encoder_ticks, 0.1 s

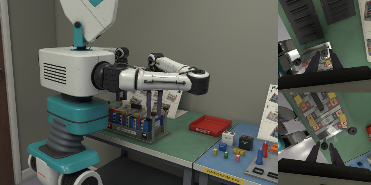R joints 88 55 -78 130 -84 99 -163, 338 -201 968, -1 0 -100, 86 -52 -1, 38. L joints 95 32 -88 107 -84 93 163, 414 102 967, 0 0 -100, 100 -5 0, 38. Torso joints 358. Base. Camera -695 -1044 1399, 72 65 -24, 68 -73 3
3046,2670,1164,3524,1093,3172,189,38,3131,2411,1045,3270,1091,3107,3898,38,358,0,0,2048

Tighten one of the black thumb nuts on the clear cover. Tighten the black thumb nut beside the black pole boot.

3045,2670,1163,3525,1091,3172,186,15,3131,2409,1044,3268,1092,3108,3900,15,358,0,0,2048
